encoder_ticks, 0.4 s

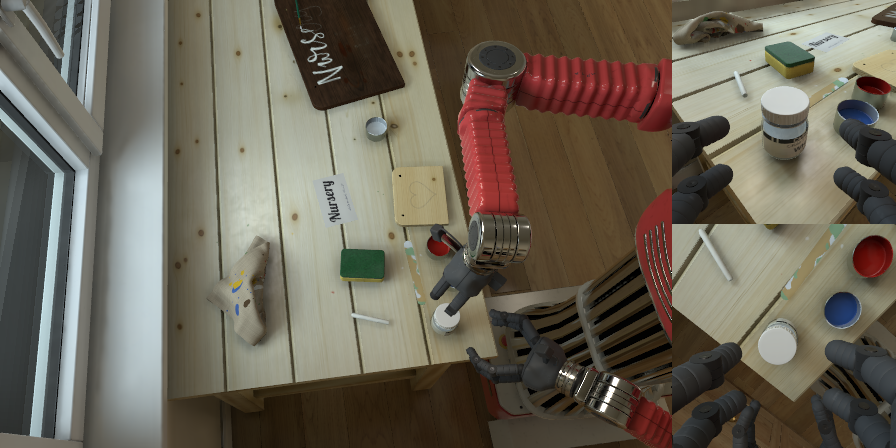R joints 92 24 -79 106 -96 100 39, 478 -51 191, 9 -2 -100, -75 -66 -5, 54, tips 18 -35 147, 18 35 147, -18 35 147, -18 -35 147. L joints -7 17 -24 137 -158 51 -100, 419 27 84, 69 -62 -37, -67 -74 0, 71, tips 18 44 147, 18 -44 147, -18 -44 147, -18 44 147. Torso joints 380. Camera 699 234 1167, -2 -41 -91, -99 12 -3
3093,2323,1145,3255,958,3188,2492,54,18,-35,147,18,35,147,-18,35,147,-18,-35,147,1968,2240,1772,3605,251,2625,906,71,18,44,147,18,-44,147,-18,-44,147,-18,44,147,380

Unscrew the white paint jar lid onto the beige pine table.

3071,2284,1145,3181,983,3180,2498,54,18,-34,147,18,34,147,-18,34,147,-18,-34,147,1969,2241,1772,3605,252,2625,906,71,18,43,147,18,-44,147,-18,-44,147,-18,44,147,380
